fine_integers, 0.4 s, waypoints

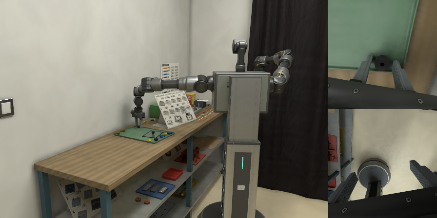R 568 -273 256, 0 0 -100, 0 -100 0, 110. L 298 744 20, 0 0 -100, 62 79 0, 42. Base. Camera -1832 388 612, 98 7 -20, 7 -100 0
56827,-27348,25629,31413,1,-12,11000,29757,74449,1996,10208,29667,-41,4194,0,0,0

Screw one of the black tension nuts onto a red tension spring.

56839,-27394,25627,31415,4,-14,11000,29788,74478,1845,10201,29668,-7,194,6,-1,2
